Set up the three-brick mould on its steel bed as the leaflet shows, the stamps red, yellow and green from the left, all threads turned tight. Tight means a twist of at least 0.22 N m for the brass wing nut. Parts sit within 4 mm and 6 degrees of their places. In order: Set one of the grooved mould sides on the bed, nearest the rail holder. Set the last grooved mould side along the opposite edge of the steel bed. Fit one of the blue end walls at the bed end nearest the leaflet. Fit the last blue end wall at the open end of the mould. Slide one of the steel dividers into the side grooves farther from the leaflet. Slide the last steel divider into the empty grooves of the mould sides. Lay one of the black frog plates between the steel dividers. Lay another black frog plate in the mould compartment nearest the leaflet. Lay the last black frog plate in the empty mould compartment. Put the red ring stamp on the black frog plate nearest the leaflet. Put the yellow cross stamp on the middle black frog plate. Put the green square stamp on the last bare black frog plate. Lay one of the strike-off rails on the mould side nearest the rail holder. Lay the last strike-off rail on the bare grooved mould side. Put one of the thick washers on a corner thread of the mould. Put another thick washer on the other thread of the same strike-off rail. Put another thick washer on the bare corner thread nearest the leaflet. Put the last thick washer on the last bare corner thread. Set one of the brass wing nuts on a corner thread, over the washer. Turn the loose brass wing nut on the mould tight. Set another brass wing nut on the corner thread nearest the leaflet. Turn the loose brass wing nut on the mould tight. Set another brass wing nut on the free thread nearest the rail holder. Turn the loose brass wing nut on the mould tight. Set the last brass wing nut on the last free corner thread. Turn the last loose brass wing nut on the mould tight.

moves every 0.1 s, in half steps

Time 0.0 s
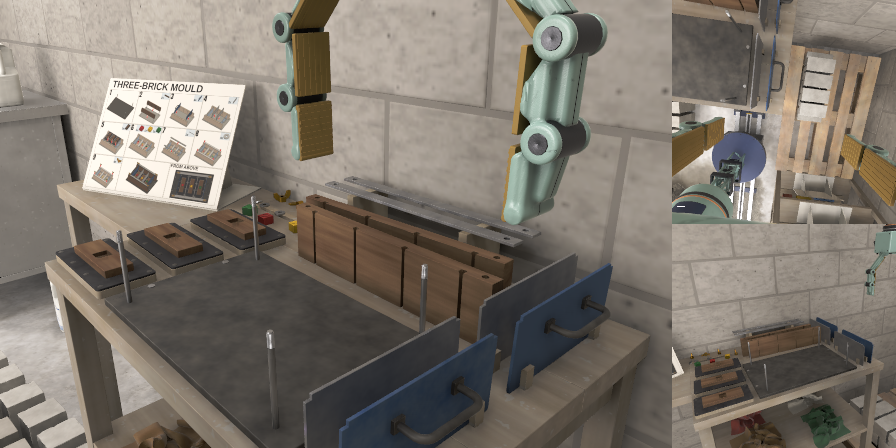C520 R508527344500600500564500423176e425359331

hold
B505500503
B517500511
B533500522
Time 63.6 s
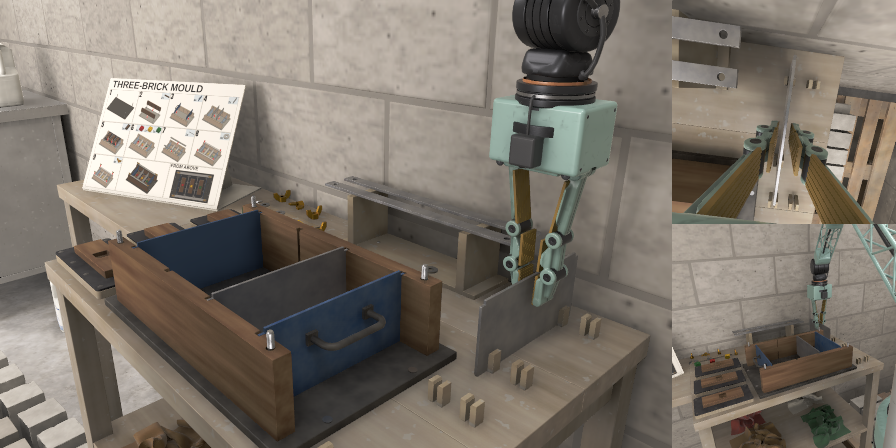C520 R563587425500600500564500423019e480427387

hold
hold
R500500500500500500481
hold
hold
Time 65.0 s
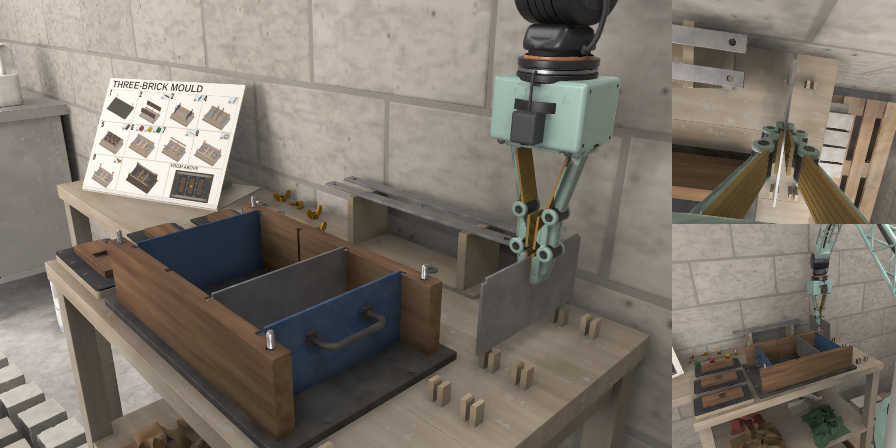C520 R563577425500600500564500423003e477422386

R494380503
R472388508
R445408515
R416432521
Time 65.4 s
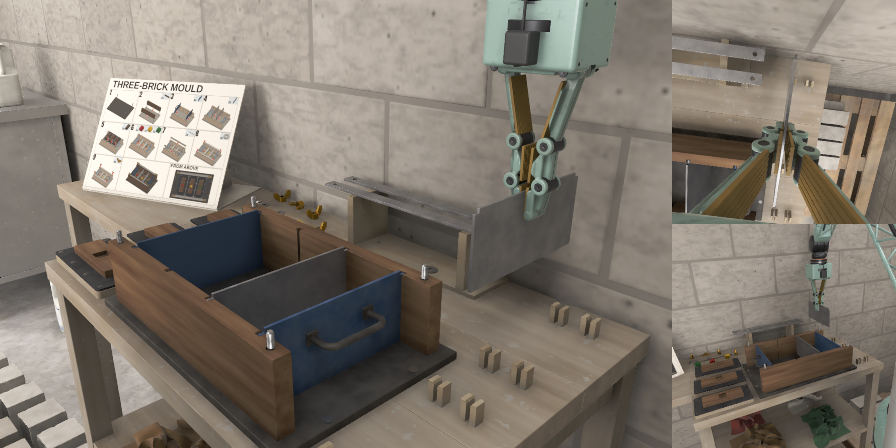C520 R559558426500600500564500423003e466410383

R399452526
R389476527
R388488529
R388496529
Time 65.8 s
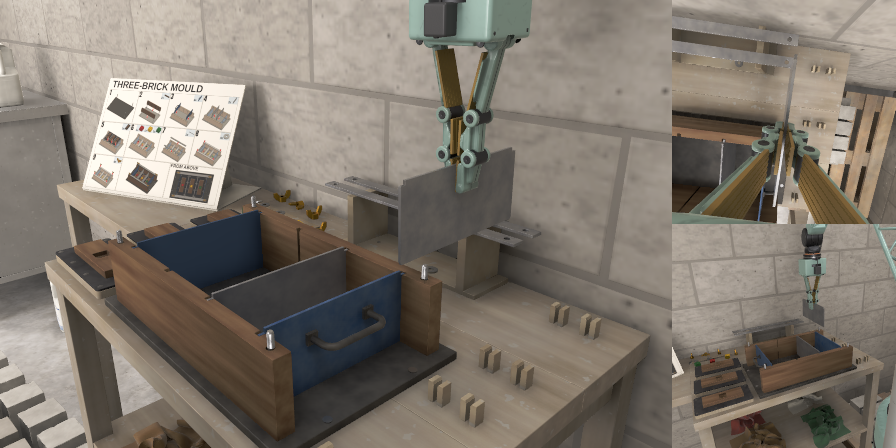C520 R536550432502600500564499423003e450398383

R387500527
R387502527
R387500527
R387500527
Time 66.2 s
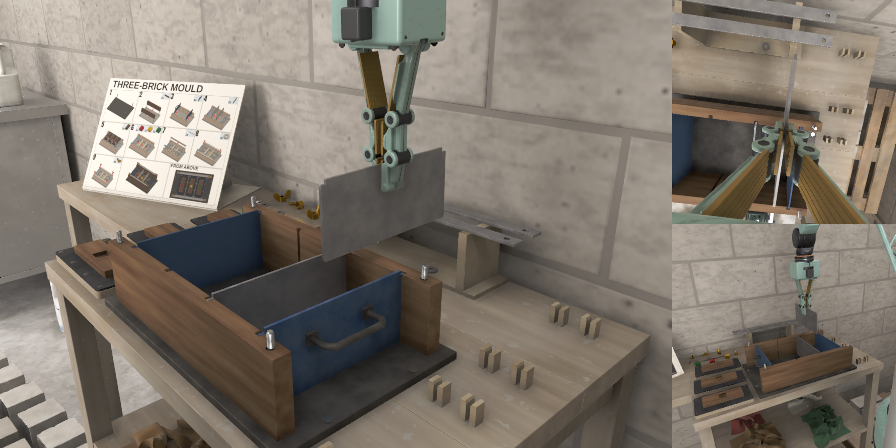C520 R513551437502600500564499423003e437391385

R388500529
R388502529
R388502529
R388502529
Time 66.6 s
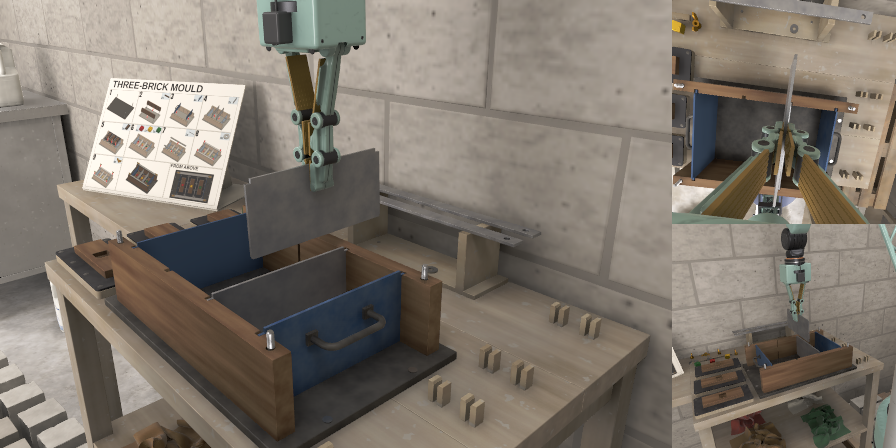C520 R492552442502600500564499423003e425385387

R388502529
R397506526
R408510523
R435512516
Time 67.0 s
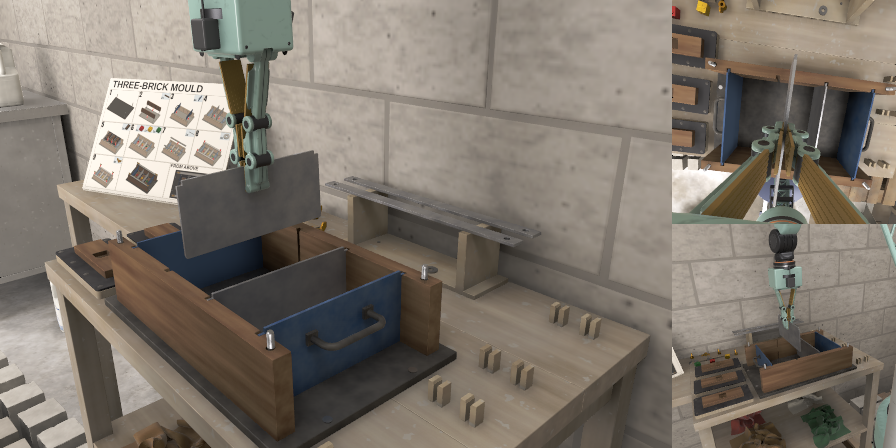C520 R468554448502600500564499423003e414382390

R462512510
R486506503
hold
hold
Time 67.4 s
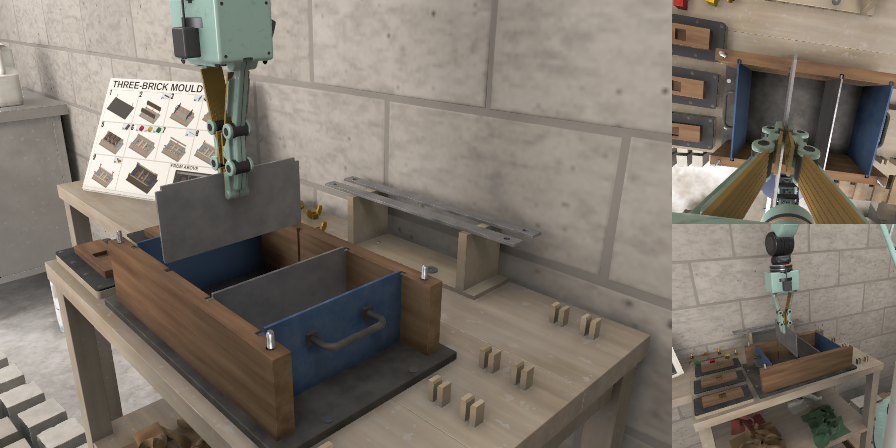C520 R463556449500600500564500423003e413382391

hold
hold
R500498500
R499502501
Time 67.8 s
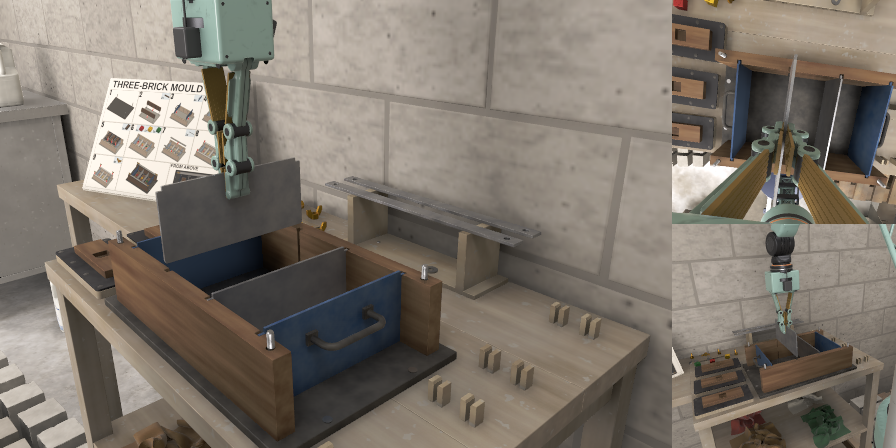C520 R463557449500600500564500423003e413382391

R501502501
R501502501
R500502500
R500506500
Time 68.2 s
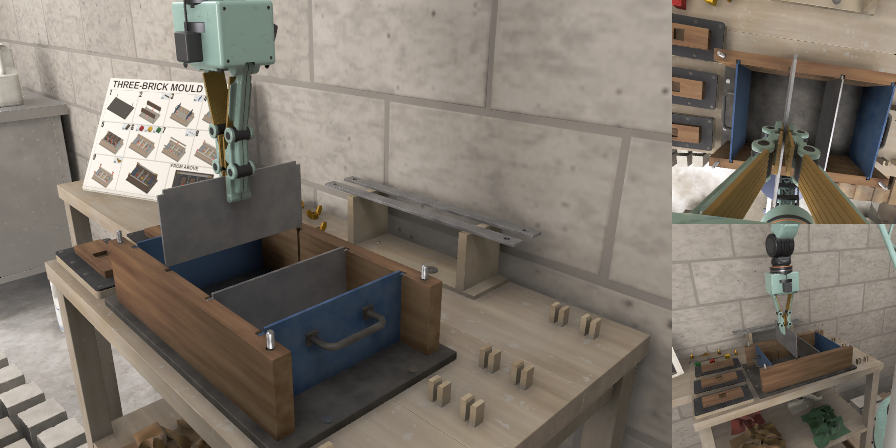C520 R463558450500600500564500423003e414383392

R499506499
R500506500
R500506500
R500504500
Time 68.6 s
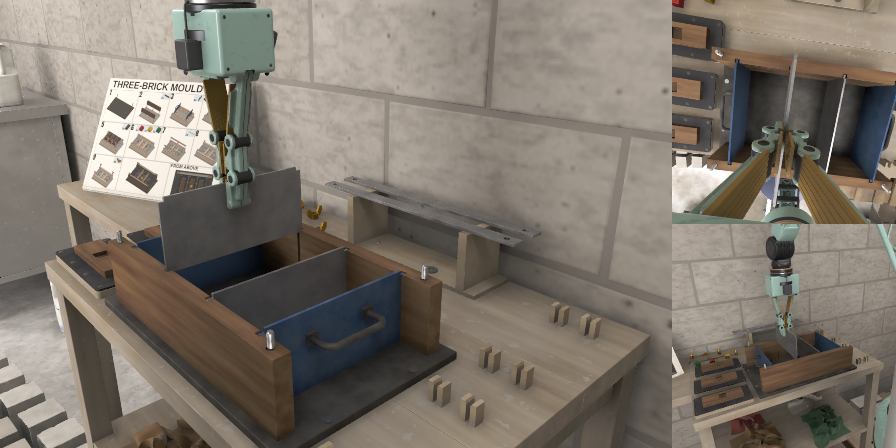C520 R463560450500600500564500423003e415384393

hold
R500496500
R500496500
hold
R500498500
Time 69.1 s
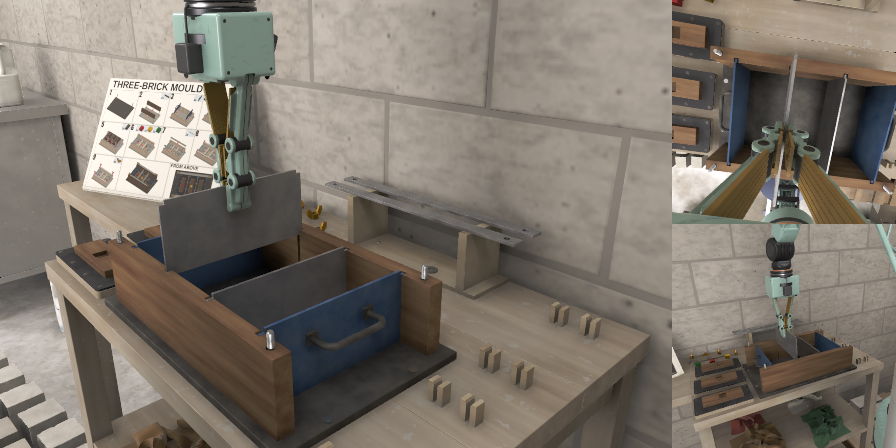C520 R463561449500600500564500423003e415384394

R500508500
R500522500
R500538500
R499548499499500501500
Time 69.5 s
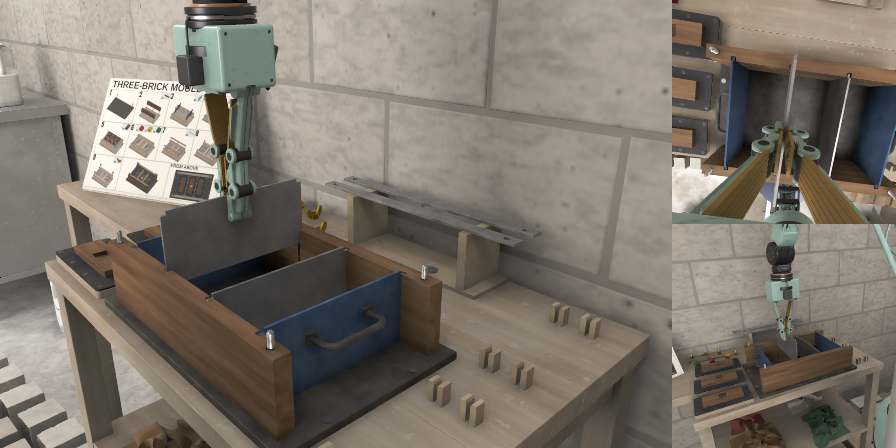C520 R463566450500600500564500423003e418386397

R500554500
R499554499
R499552499
R499548499
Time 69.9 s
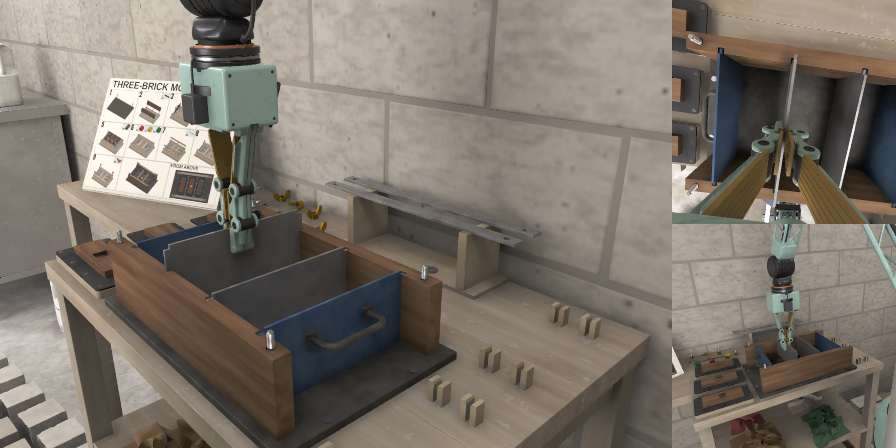C520 R463578449499600500564500423003e424393404

R500536500
R500522500
R500506500
hold
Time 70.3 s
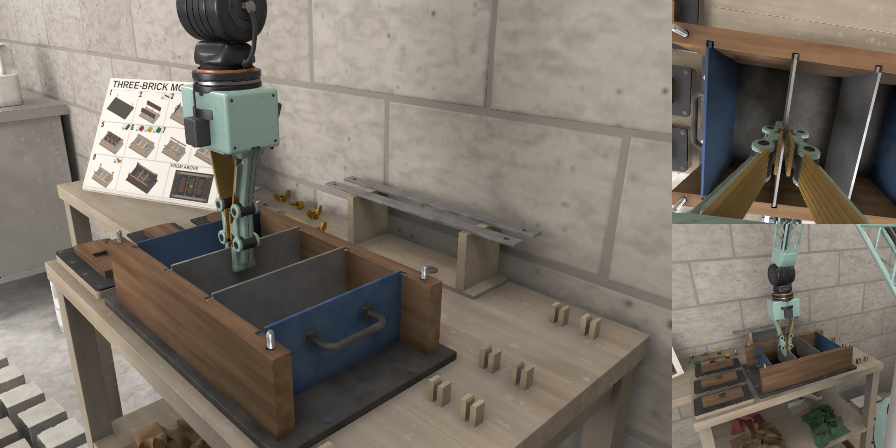C520 R463584450500600500564500423003e427396407

hold
hold
R500502500500500500510
hold
hold
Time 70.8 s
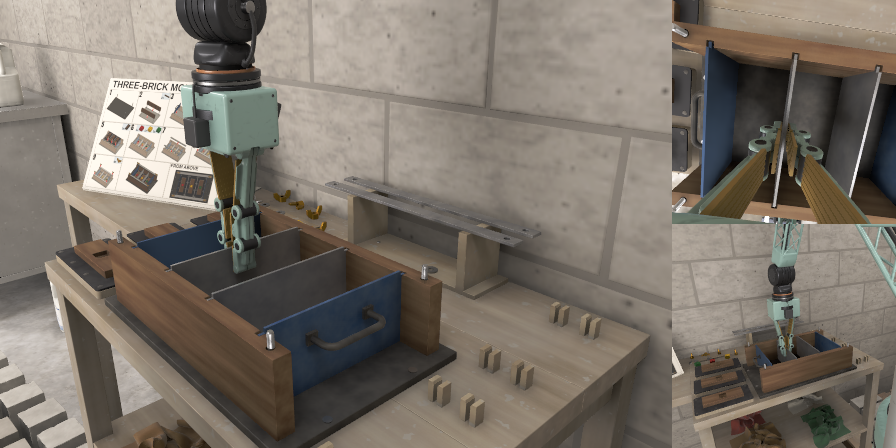C520 R463585450500600500564500423015e427396407

hold
R499498499
R499490499
R500474500
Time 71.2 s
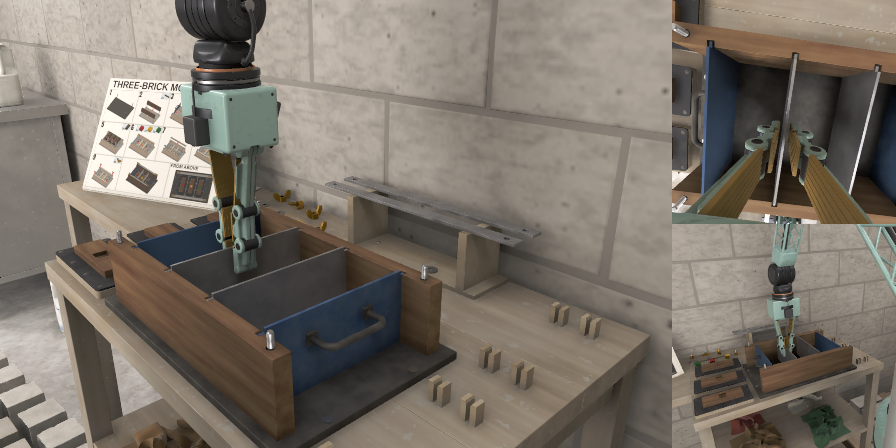C520 R463583449500600500564500423016e427396407

R500448500
R501426501500500500504
R497412506
R491414514499500501527
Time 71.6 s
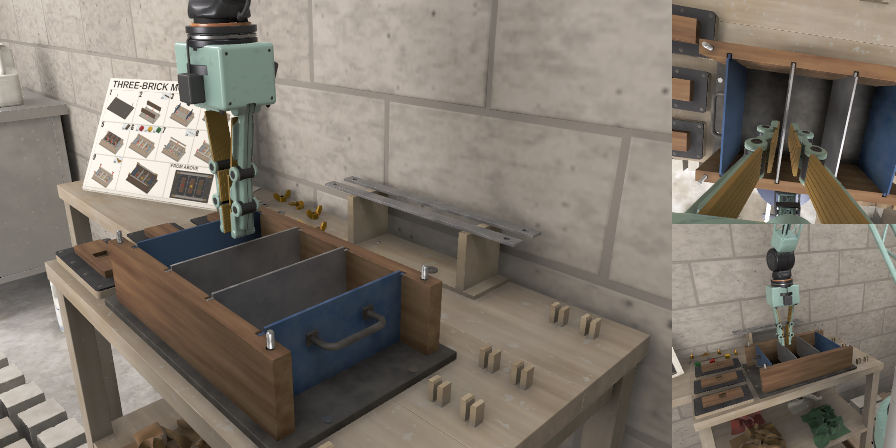C520 R463568450500600500564500423022e420388399

R480430531
R471454548499500501535
R458484569
R448506582500502500525
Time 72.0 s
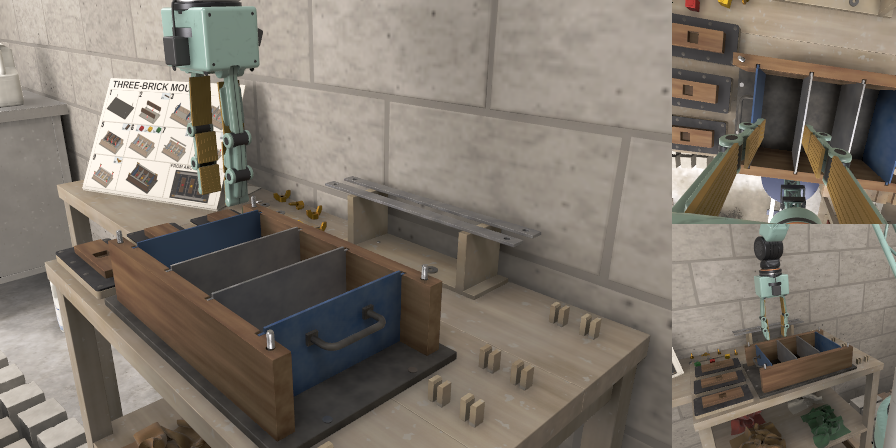C520 R457560458500600499564500423064e412385398

R443524590
R444534589501500501524
R445540587
R444544586503500503526
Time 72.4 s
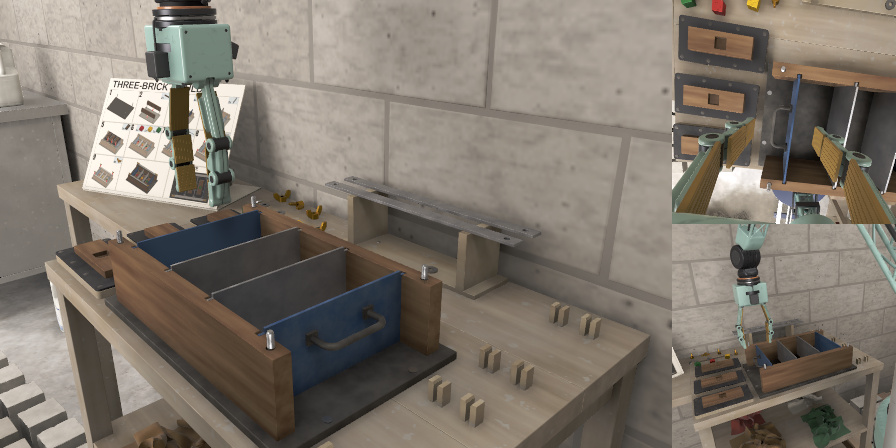C520 R445567479500600498563498423100e408391412

R444544586
R446542587504502501520
R444544586
R446546584504500501520
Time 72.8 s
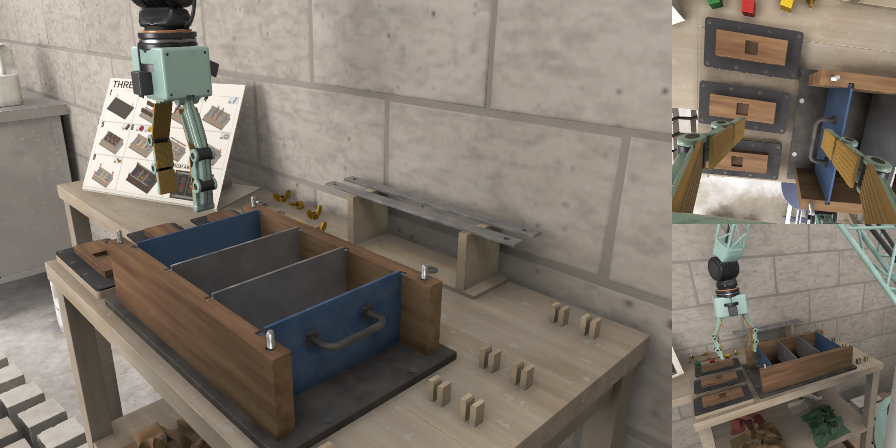C520 R433575496500600498562498422129e404399426

R448552584
R450556580504500501529
R456560569
R466560553506502500515
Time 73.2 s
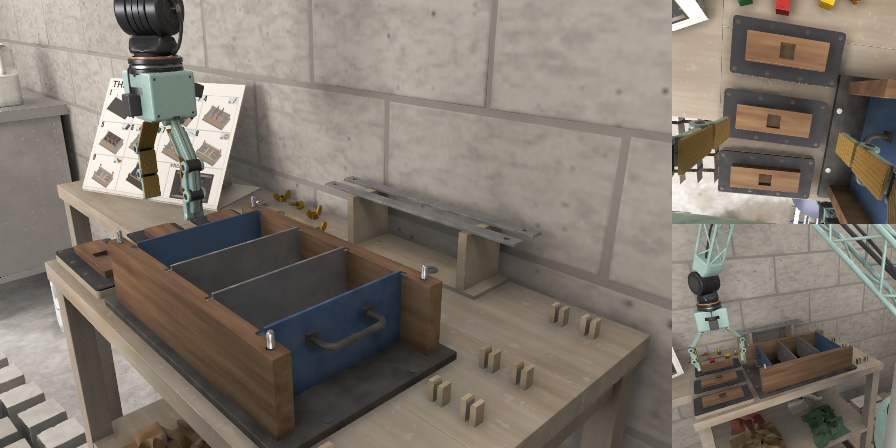C520 R424585510500600498562498422164e400410441

R480550531
R493536513
R500518500
hold
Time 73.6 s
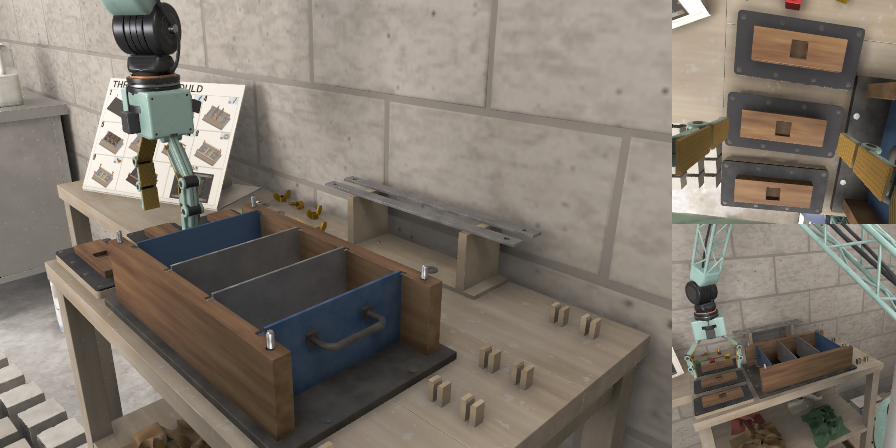C520 R422593514500600499562500421166e399415446

R500500500
hold
R499502501
R500512500
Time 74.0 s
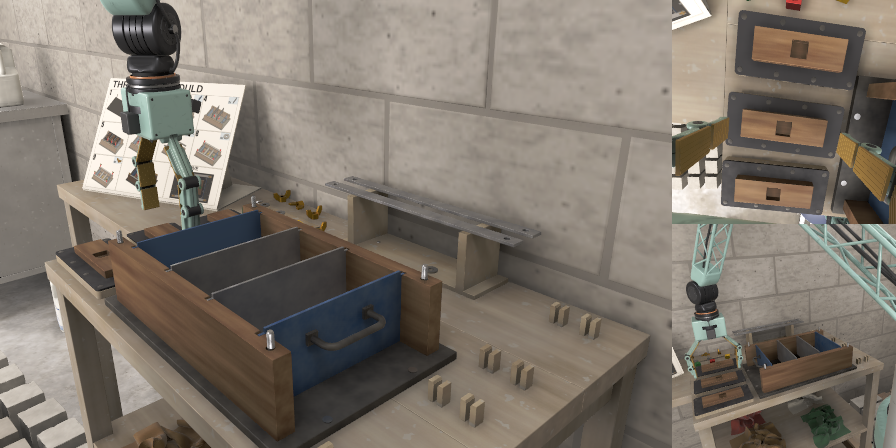C520 R421593514500600500562500421166e400414446

R500524500
R500536500
R499538501
R499534501
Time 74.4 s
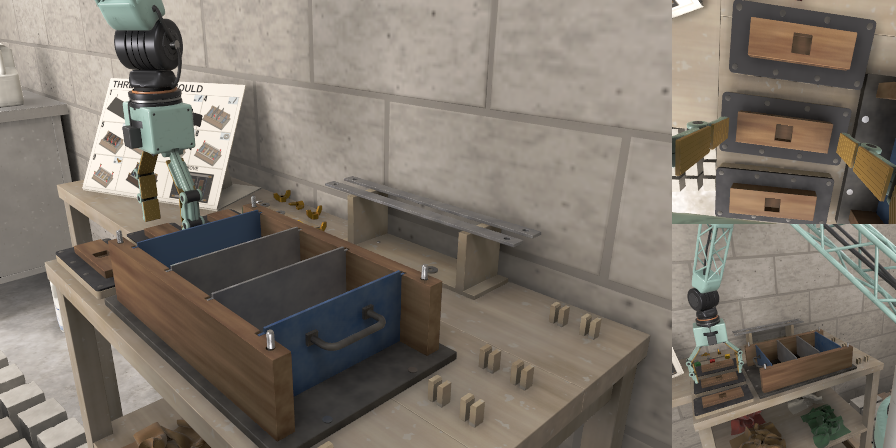C520 R421600514500600500562500421166e401418449

R500528500500498500474
R500514500
hold
hold
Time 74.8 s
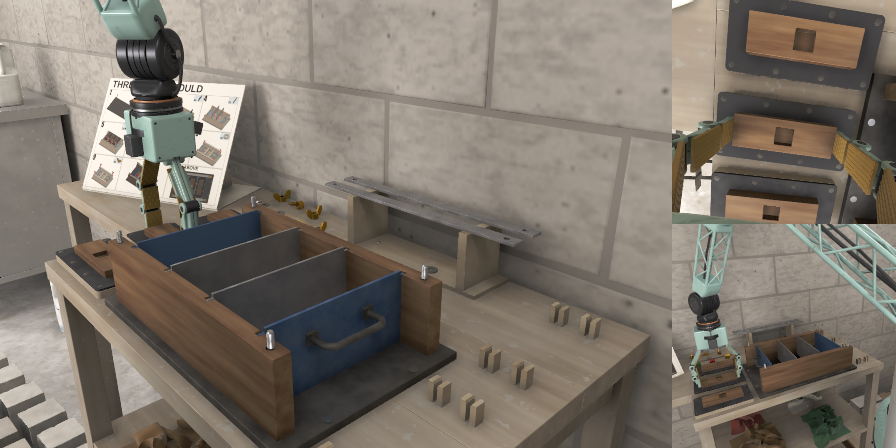C520 R421603514500600500562500422150e401421451

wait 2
R500498500
R500488500
R500472500
R500444500
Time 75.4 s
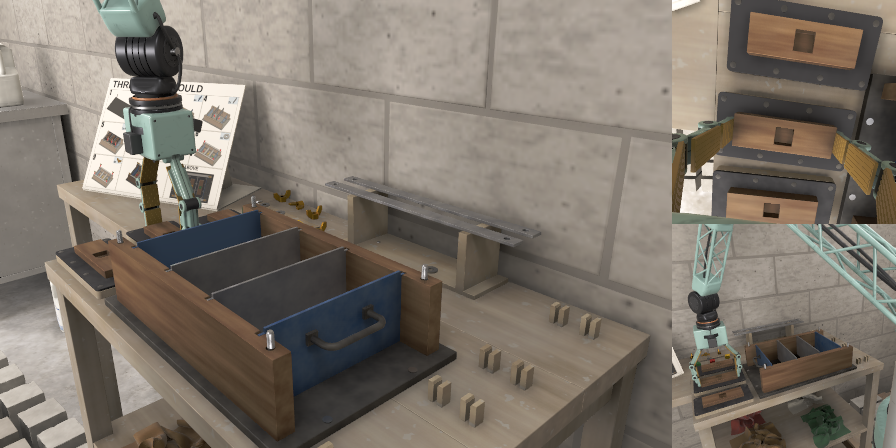C520 R421602514500600500562500422149e401419450

R500416500
R501396499
R503392497500504500500
R511400483499520501500
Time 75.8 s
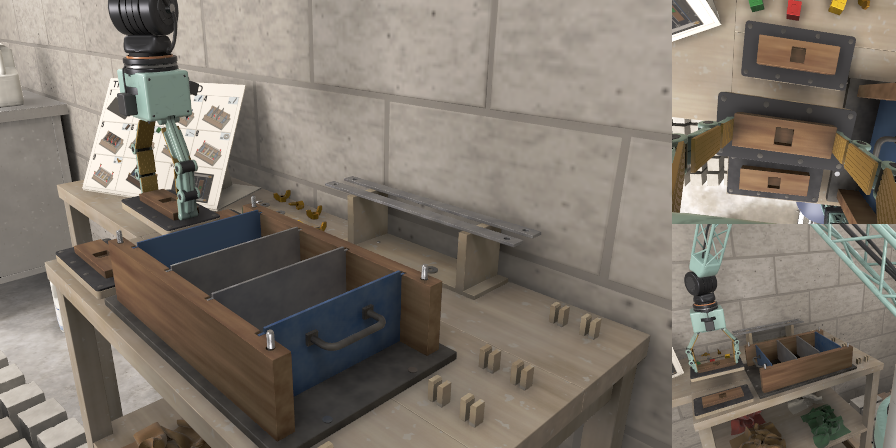C520 R422582514500600501562500421149e398408440

R523412466499538501500
R539430442499550501500
R550448425499554501500
R557466416497552500500
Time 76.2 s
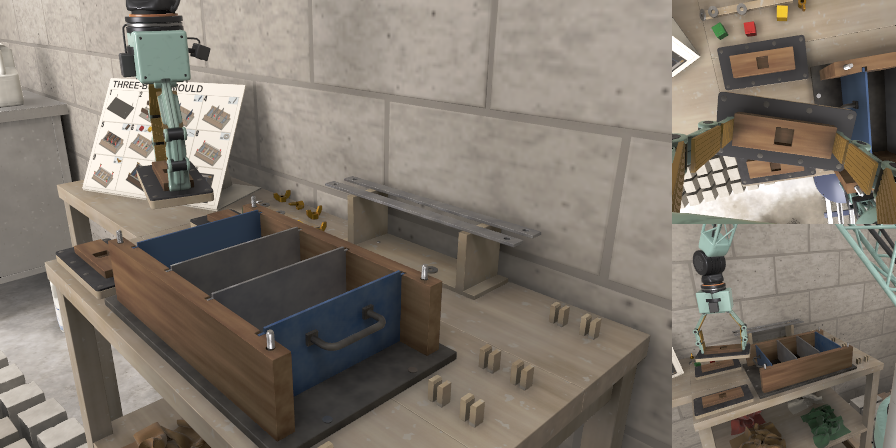C520 R427568506500600501538501408149e399398426

R560480410497548500500
R562490406496546499500
R562496406496544499500
R562498406496546499500
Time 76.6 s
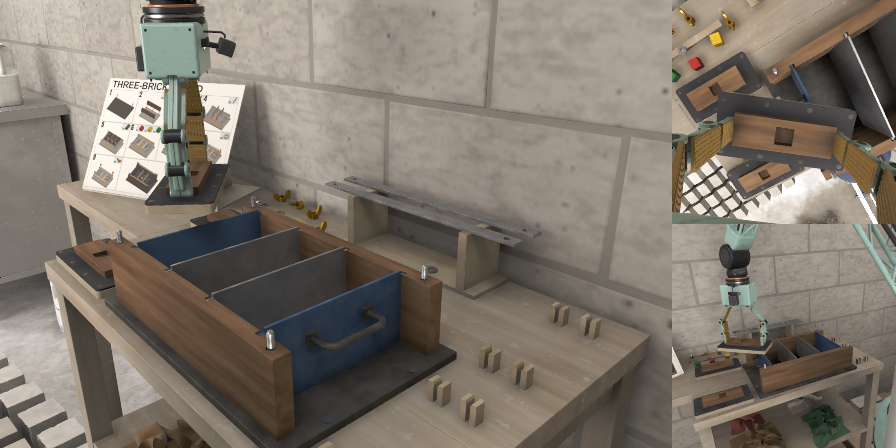C520 R439565487499600501504501400149e406392415

R562498406496546499500
R563498407497546500500
R563500407497546500500
R562500406496542499500
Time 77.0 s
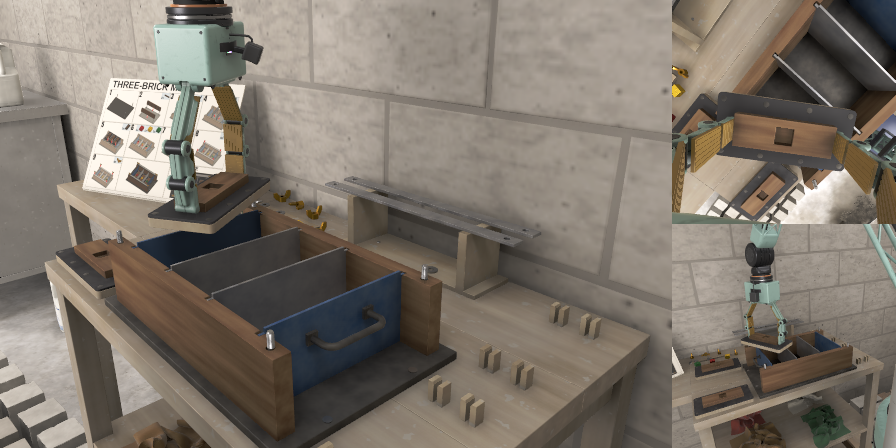C520 R454565466498600502466501406149e413388404

R560500407497536497500
R560506407497536497500
R560510410496542499500
R552516424496546499500
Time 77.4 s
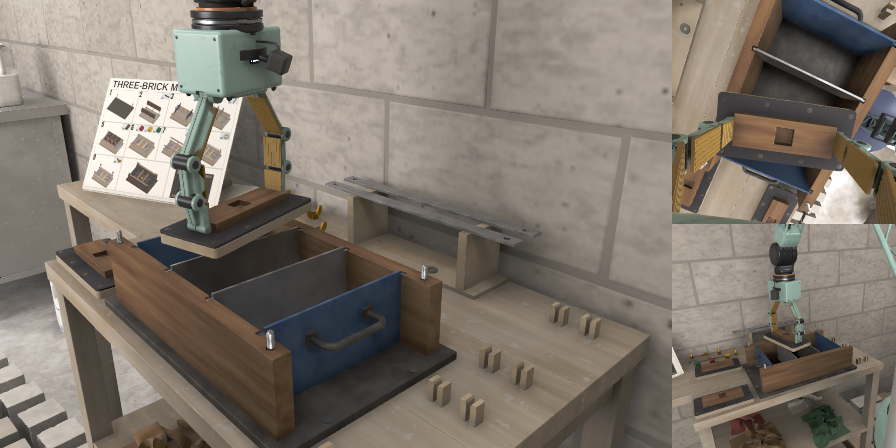C520 R466566447499600502441501419149e420386394

R539520442496546499500
R521522468496532499500
R510518487496518499500
R501510499
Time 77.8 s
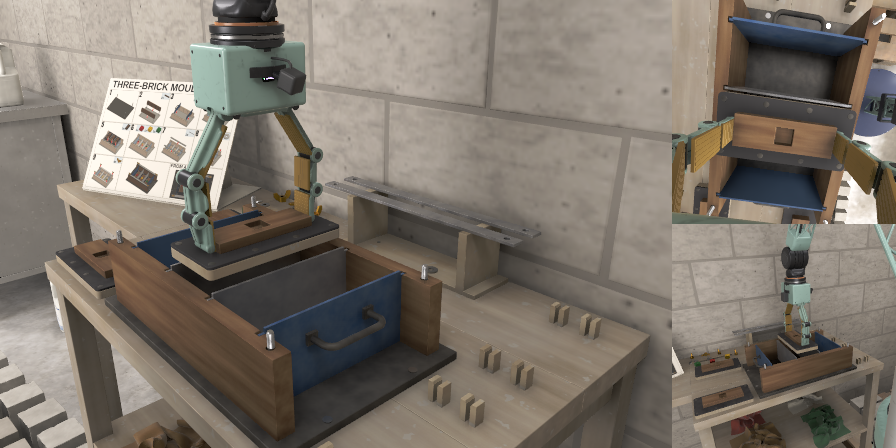C520 R472570439499600501423500436149e425388393

hold
hold
hold
hold
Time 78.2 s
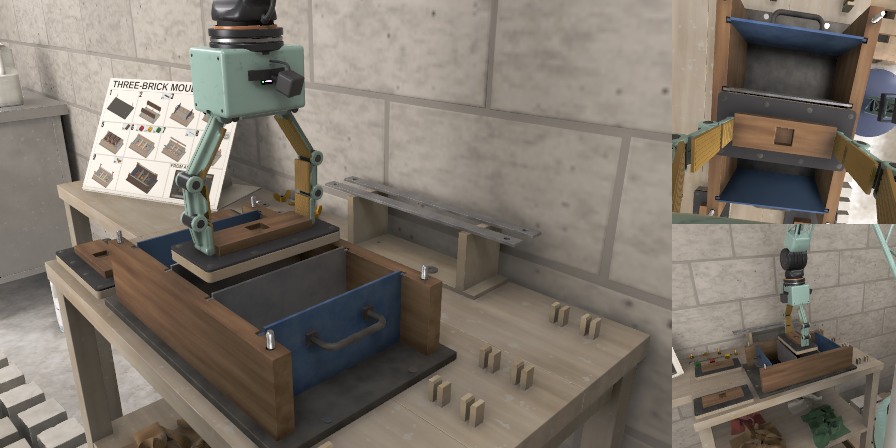C520 R472571439499600500423500436149e425388393

R501500499
R501504499
R501506499
R500506500
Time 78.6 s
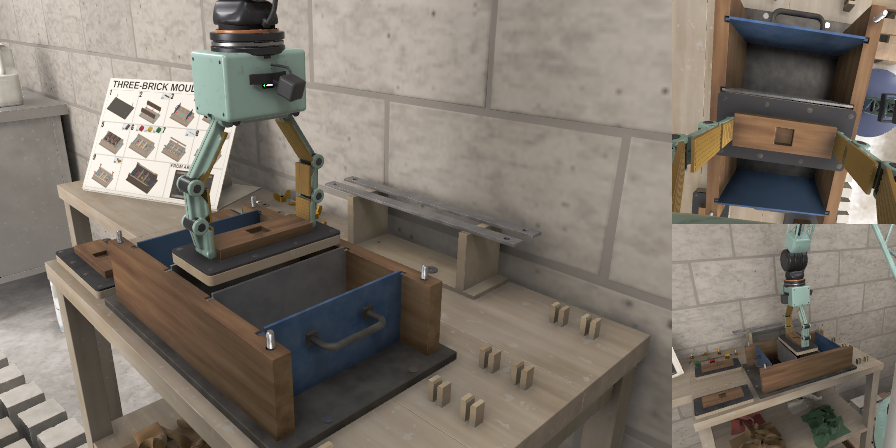C520 R472572439499600500423499436149e426389394

R500506500
R501506501
R501508501
R500508500
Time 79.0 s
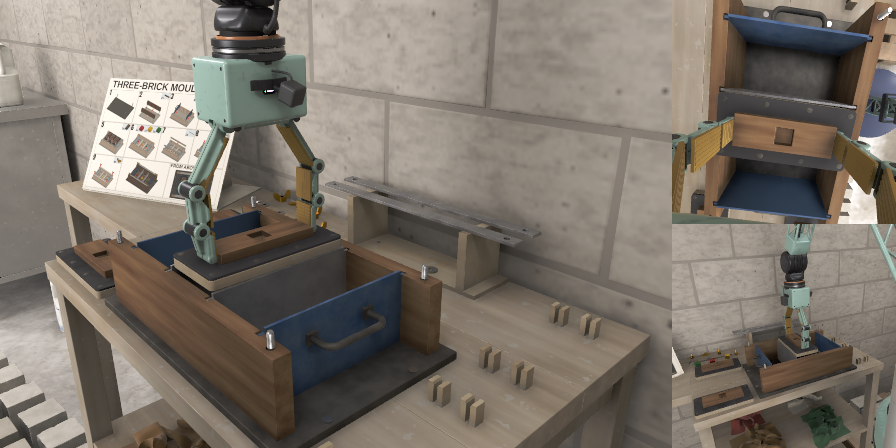C520 R472574439499600500423499436149e427390395

R499510499
R499508499
R500510500
R500510500
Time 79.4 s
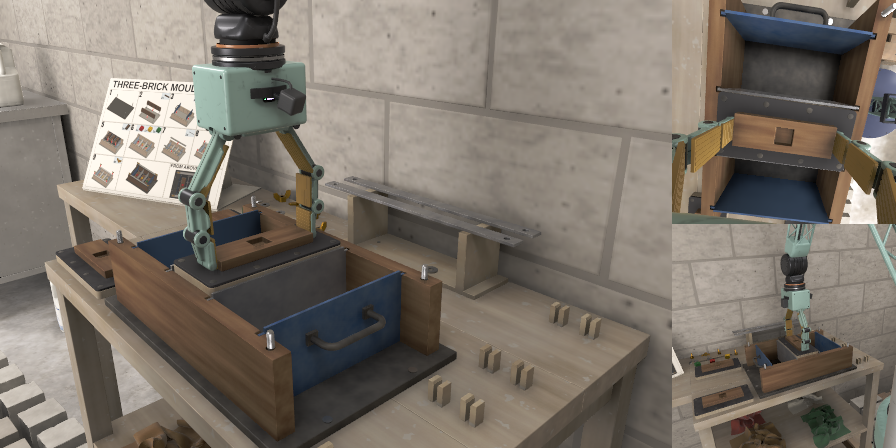C520 R472577439499600500423500436149e428391396

R500510500
R500508500
R500508500
R500506500
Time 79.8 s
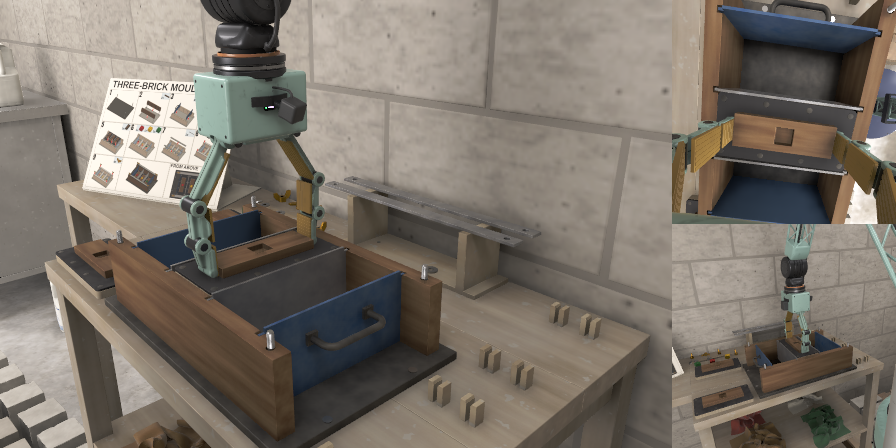C520 R472579439499600500423500436149e430392397

R499502499
hold
R500498500
hold
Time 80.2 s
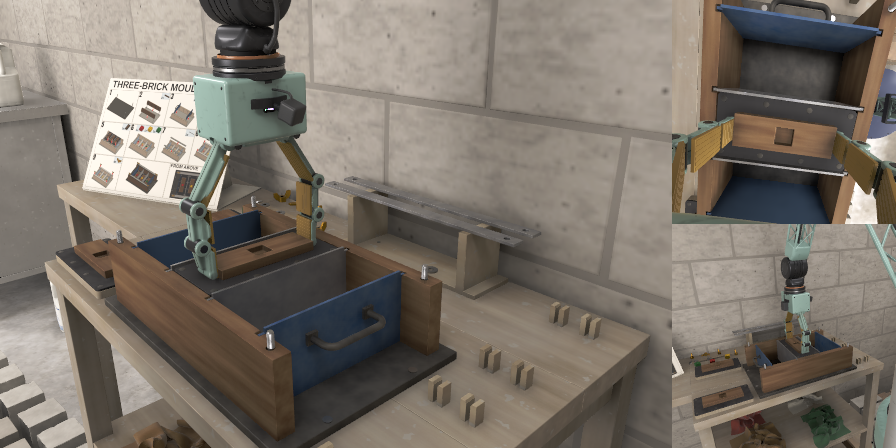C520 R472579439499600500423500436149e430392398

R500500500
R500510500
R500522500
R500536500
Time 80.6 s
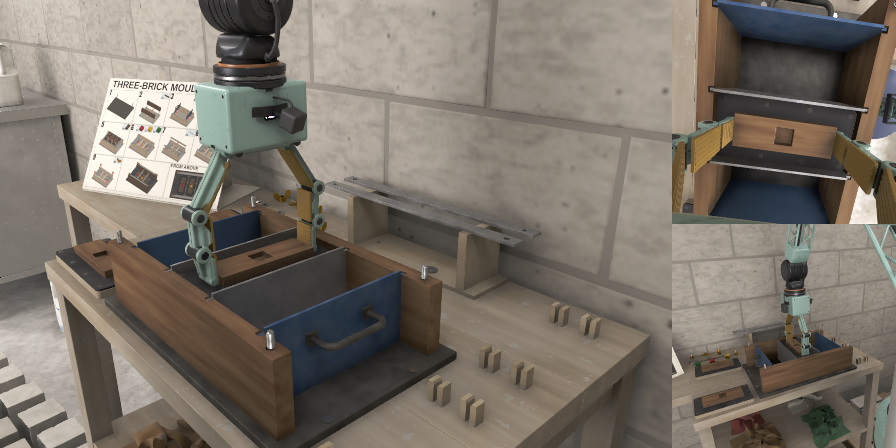C520 R472583439499600500423499436149e431394399

R500546500
R500550500
R500550500
R500548500
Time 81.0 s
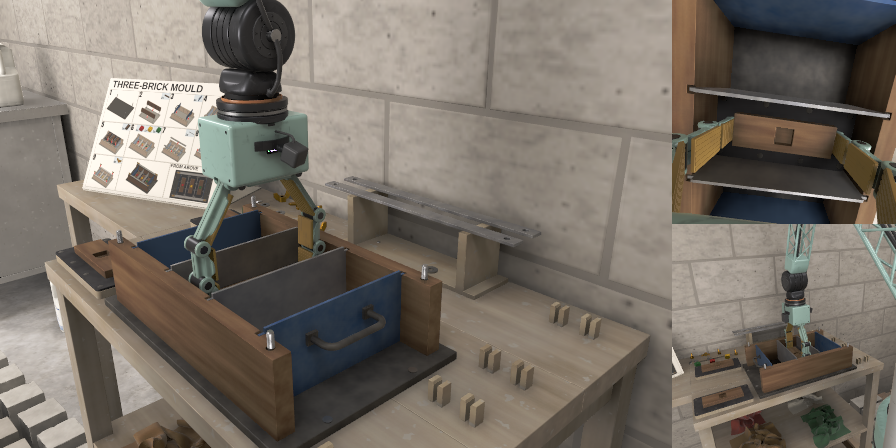C520 R472593439499600500423499436149e437400405

R499546499
R500536500
R499522499
R500508500
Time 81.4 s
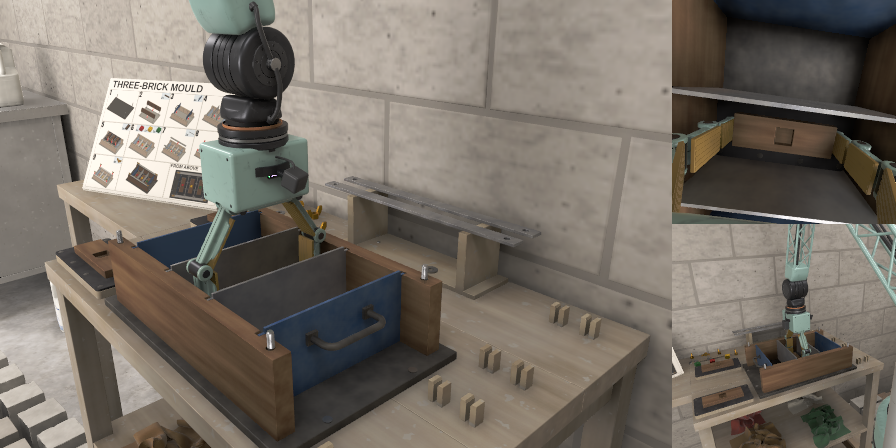C520 R472600439500600500423500436150e442405409

hold
hold
hold
R500498500500500500500
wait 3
R500500500500500500510
R500500500500500500507
hold
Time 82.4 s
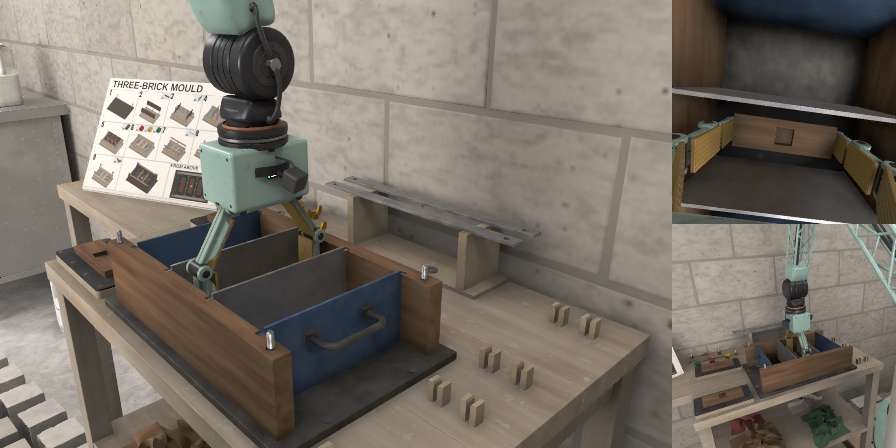C520 R472600439500600500423500436149e442405409

hold
hold
hold
hold
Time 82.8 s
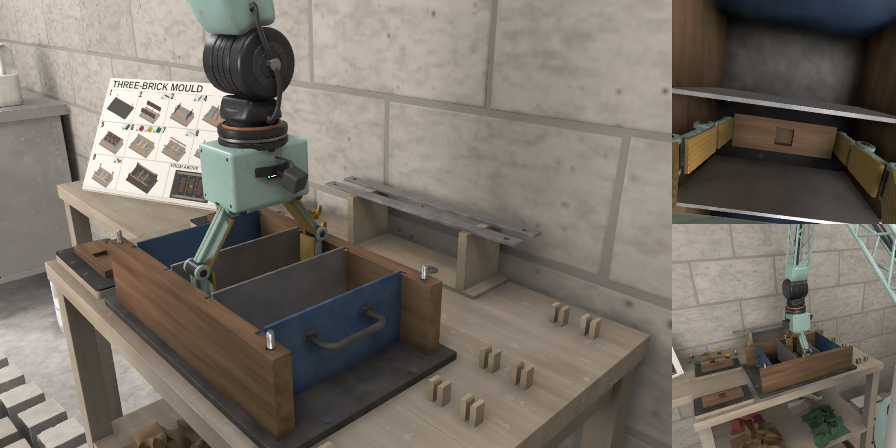C520 R472600439500600500423500436157e442405409

R500492500
R499480499
R499452499
R500428500
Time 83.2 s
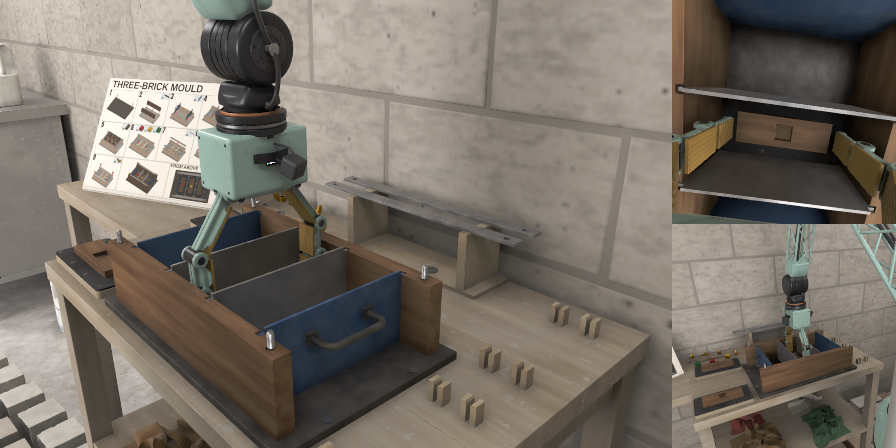C520 R472596439500600501423500436157e439402407

R500406500
R500396500499498501500
R491394508499488501500
R479402518499476501503
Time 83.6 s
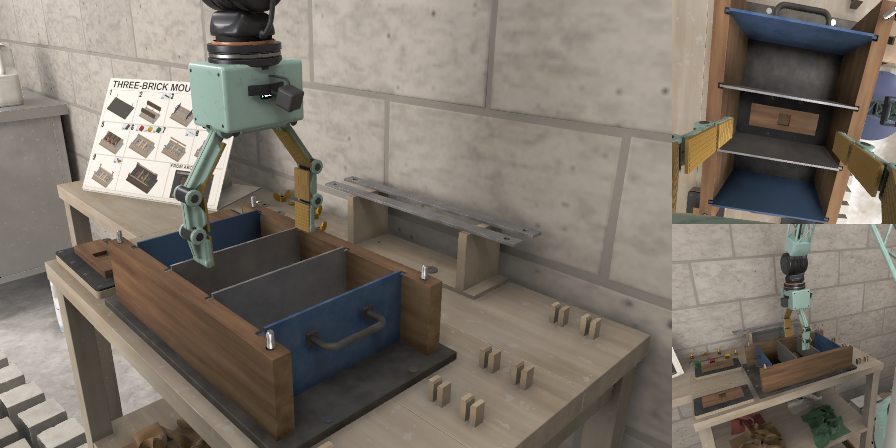C520 R471573440500600501427501432157e427390396

R454426536499460501500
R435450550499448501500
R419476563499448501500
R410494566499452501500
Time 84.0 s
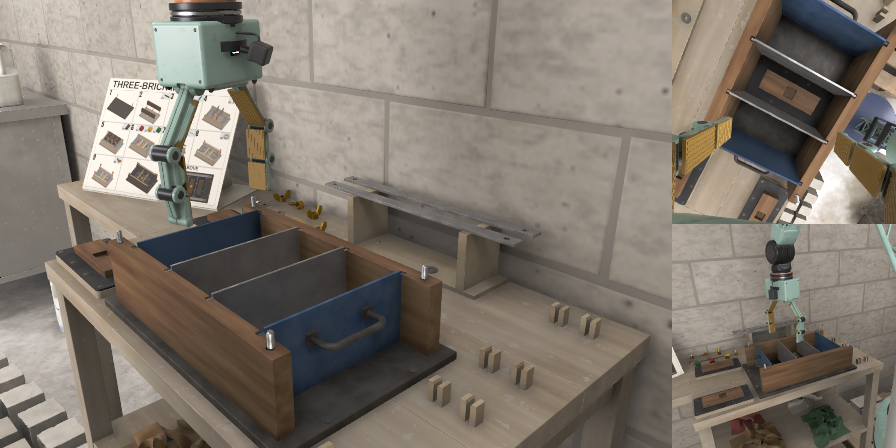C520 R457563450501600499453500412160e414384394

R409508567501456501500
R409514567501458501500
R409518567501458504500
R409520567501456504503
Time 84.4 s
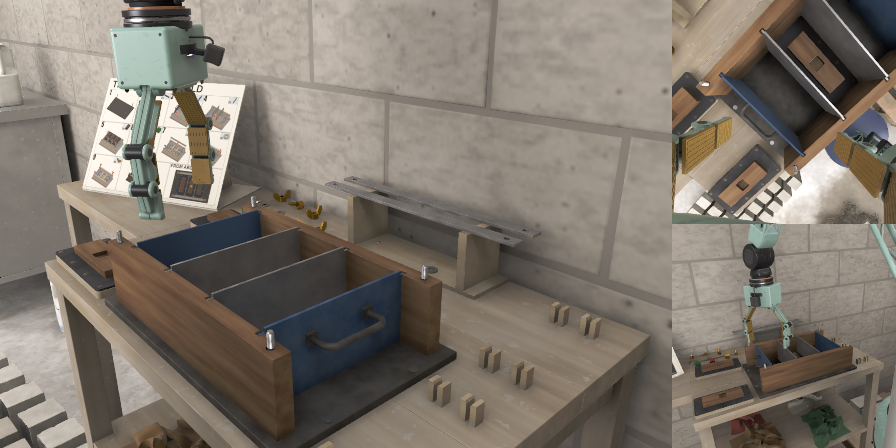C520 R439566463501600499482499402160e405385403

R409520567501454504500
R409520567503456503504
R409520567504458504500
R409522564503458506500
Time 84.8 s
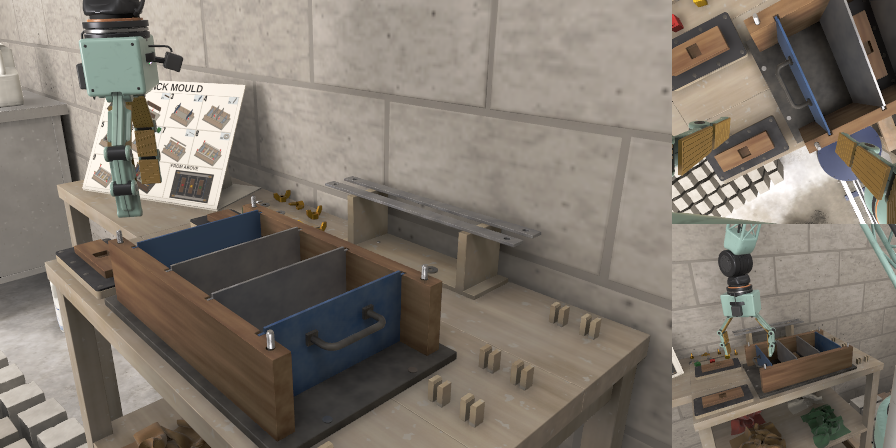C520 R422569475502600499509499400164e396388413

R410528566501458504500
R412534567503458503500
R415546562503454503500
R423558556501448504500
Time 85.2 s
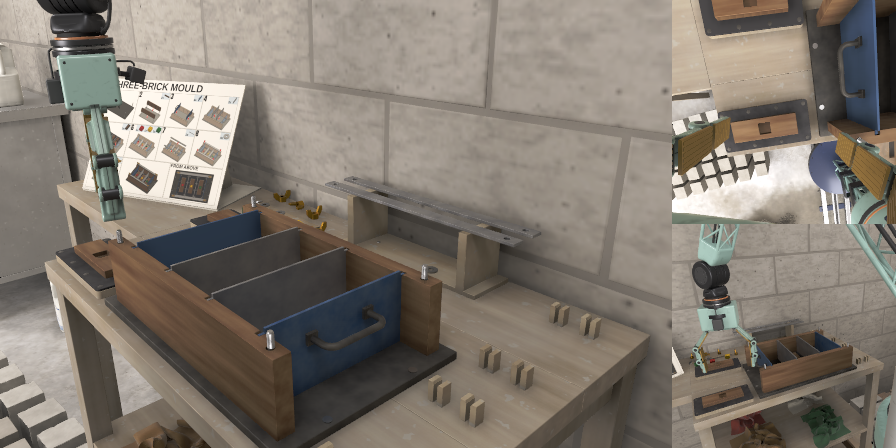C520 R403577489502600498543498410164e387393425

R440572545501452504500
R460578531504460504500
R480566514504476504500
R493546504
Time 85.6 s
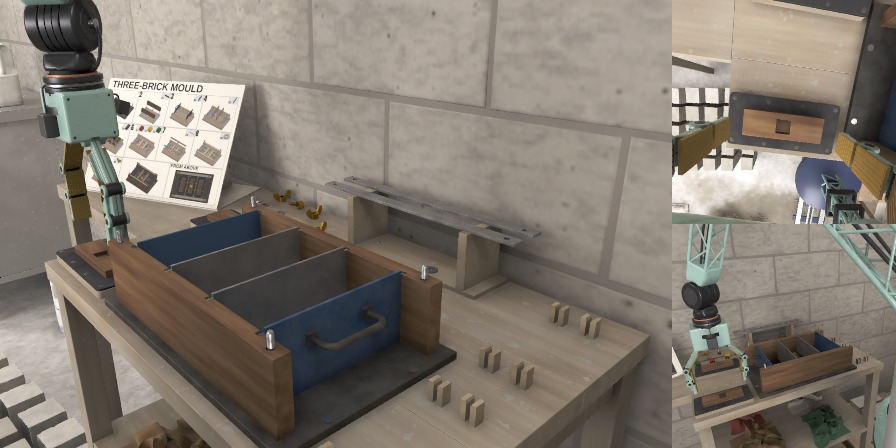C520 R396591494501600499564498423164e384403438

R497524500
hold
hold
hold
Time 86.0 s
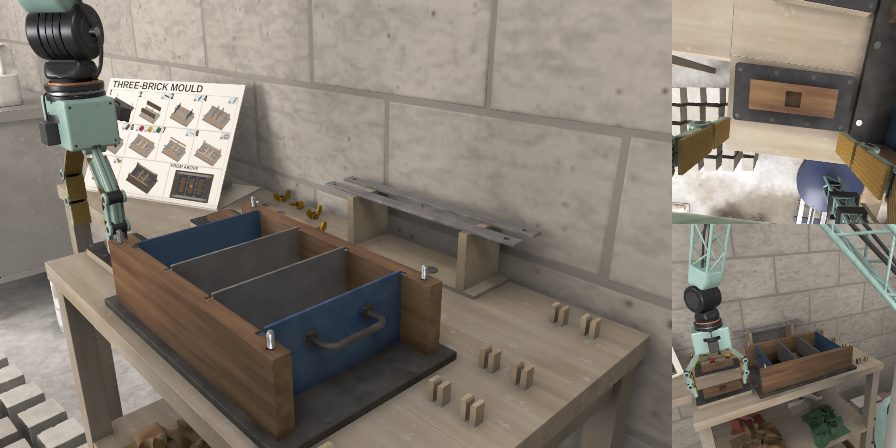C520 R395593494500600500564500423164e384405439

R511500506
R524498513
R542496526500498500500
R552496533
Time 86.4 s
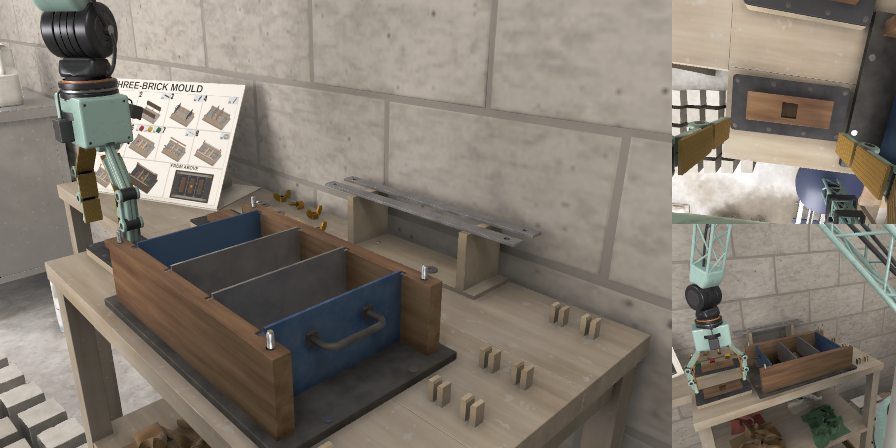C520 R401592498500600500564500423164e387405440

R548502529
R532506519501498499500
R514506509
hold
